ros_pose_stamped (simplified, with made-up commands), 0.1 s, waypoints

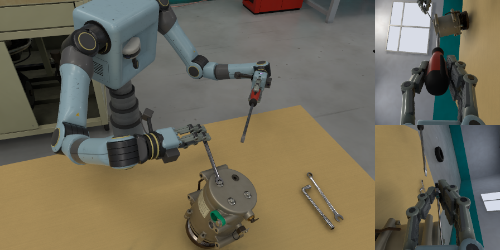R 607 -380 262, 49 84 -23, 38 4 93, 5. L 633 23 155, 17 -98 10, 2 -10 -99, 30. Camera 851 -938 824, -35 67 -65, 88 47 1
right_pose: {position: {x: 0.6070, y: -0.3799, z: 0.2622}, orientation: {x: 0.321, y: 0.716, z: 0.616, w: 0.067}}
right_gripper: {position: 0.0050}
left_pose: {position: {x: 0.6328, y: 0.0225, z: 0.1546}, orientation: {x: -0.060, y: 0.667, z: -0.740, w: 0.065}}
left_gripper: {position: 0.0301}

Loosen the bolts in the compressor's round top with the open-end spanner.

right_pose: {position: {x: 0.5982, y: -0.3766, z: 0.2588}, orientation: {x: 0.302, y: 0.725, z: 0.616, w: 0.055}}
right_gripper: {position: 0.0000}
left_pose: {position: {x: 0.6323, y: 0.0222, z: 0.1553}, orientation: {x: -0.060, y: 0.669, z: -0.738, w: 0.066}}
left_gripper: {position: 0.0010}
